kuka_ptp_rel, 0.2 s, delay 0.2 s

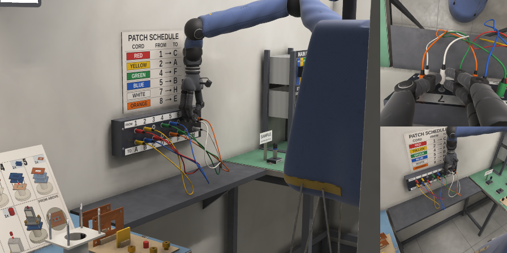R joints 120 36 -124 97 -72 21 55, 811 -266 1077, 0 0 -100, -4 100 0, 4, tips 0 -16 176, 15 12 178, -15 11 177. Torso joints 722. Base. Camera -635 1636 1481, 60 -78 -18, -79 -61 0

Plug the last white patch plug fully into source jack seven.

PTP_REL {A1 -0.13, A2 -0.22, A3 -0.03, A4 -0.64, A5 -0.03, A6 0.14, A7 -0.39}
GRIP(0.0)
